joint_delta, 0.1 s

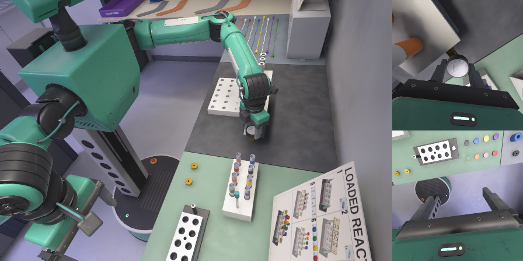R joints 11 93 17 120 -72 112 -147, 381 -480 321, 0 0 -100, 0 -100 0, 110. L joints 89 18 -95 83 -90 84 -73, 633 23 98, 0 0 -100, 66 -75 0, 48. Torso joints 642. Base. Camera 680 -546 748, -30 61 -74, 95 28 -15

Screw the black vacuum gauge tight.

R500500500500500499500500 L500500500499500501439490 B500500500
